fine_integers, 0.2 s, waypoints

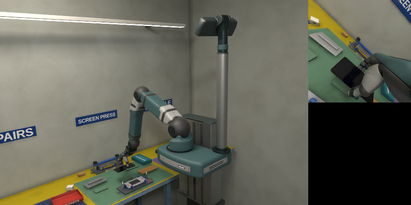R 67 -545 99, 0 -2 -100, -1 -100 2, 63, tips 15 5 124, 21 83 126, 4 83 125. Base. Camera 931 868 871, -62 -76 -19, -77 64 -4
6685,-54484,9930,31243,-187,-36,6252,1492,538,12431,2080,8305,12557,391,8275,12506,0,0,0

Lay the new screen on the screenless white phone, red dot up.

6682,-54499,11439,31242,-186,-82,4752,1494,1171,12442,2067,8010,12551,396,8084,12544,18,0,1
